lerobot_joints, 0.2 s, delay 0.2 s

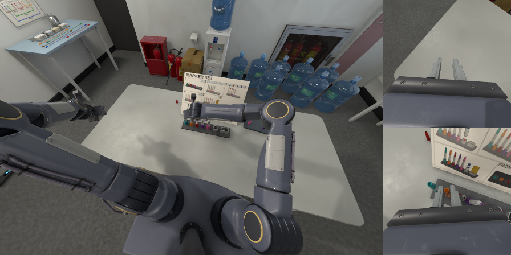R joints -8 72 45 87 76 -52 73, 550 147 126, 52 25 -81, 43 -90 0, 14. L joints 85 16 33 103 -8 13 157, 370 626 206, 52 33 -79, 54 -84 0, 26. Torso joints 499. Base. Head 14 56. Camera 40 19 760, 54 13 -83, 24 -97 0
{"right_j1.pos": -7.8, "right_j2.pos": 72.3, "right_j3.pos": 45.1, "right_j4.pos": 86.6, "right_j5.pos": 75.7, "right_j6.pos": -52.2, "right_j7.pos": 72.8, "right_grip.pos": 13, "left_j1.pos": 84.9, "left_j2.pos": 16.0, "left_j3.pos": 33.1, "left_j4.pos": 102.6, "left_j5.pos": -8.2, "left_j6.pos": 13.1, "left_j7.pos": 156.7, "left_grip.pos": 24, "t1.pos": 498.6, "forward.pos": 0.0, "left.pos": 0.0, "turn_left.pos": 0.0, "pan.pos": 14.0, "tilt.pos": 56.0}

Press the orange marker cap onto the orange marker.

{"right_j1.pos": -8.0, "right_j2.pos": 70.7, "right_j3.pos": 46.0, "right_j4.pos": 86.4, "right_j5.pos": 78.8, "right_j6.pos": -53.4, "right_j7.pos": 70.6, "right_grip.pos": 0, "left_j1.pos": 85.2, "left_j2.pos": 15.9, "left_j3.pos": 33.4, "left_j4.pos": 102.7, "left_j5.pos": -7.9, "left_j6.pos": 13.2, "left_j7.pos": 156.5, "left_grip.pos": 24, "t1.pos": 498.3, "forward.pos": 0.0, "left.pos": 0.1, "turn_left.pos": 0.0, "pan.pos": 13.9, "tilt.pos": 55.9}
